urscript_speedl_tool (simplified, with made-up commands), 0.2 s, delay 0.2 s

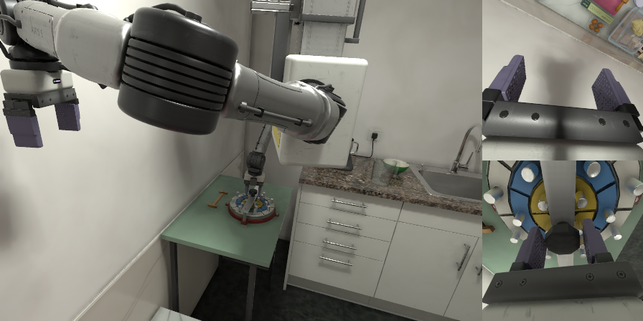R 98 645 1230, -1 100 0, 98 1 -18, 52. L -327 145 466, 0 100 0, -3 0 -100, 94. Base. Camera 1572, 2 36 93, 100 -6 0

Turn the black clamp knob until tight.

right: speedl(in_tool([-0.003, -0.001, 0.001, -0.03, 0.02, -1.13]), a=5)
right: rq_move(223)
left: speedl(in_tool([0.000, 0.000, 0.000, 0.00, 0.00, 0.00]), a=5)
left: rq_move(0)
set_base([0.000, 0.000, 0.00])
